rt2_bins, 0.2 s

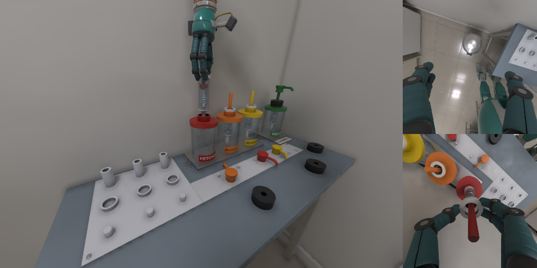R 479 -380 292, -2 2 -100, -43 90 3, 31, tips 0 -24 144, 12 24 146, -12 25 146. L 490 290 369, 0 0 -100, 0 -100 0, 126, tips 0 75 145, 12 -74 147, -12 -74 147. Base. Head -45 24. Camera 174 -65 293, 65 -64 -41, -70 -71 0

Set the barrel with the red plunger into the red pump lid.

0 128 128 124 128 128 128 222 128 128 128 128 128 128 128 128 128 128 128 128 128 128 128 0 128 128 128 128 128 128 128 128 128 128 128 128 128 128
